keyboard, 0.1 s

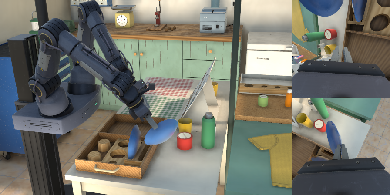R 7 636 1241, 52 84 12, 24 -1 -97, 3. L -31 660 1472, 50 85 -16, -82 52 22, 15. Base. Camera 844, -2 38 92, 100 4 0

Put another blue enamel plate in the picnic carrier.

R> a5 r5 w5 k5 q5 x3
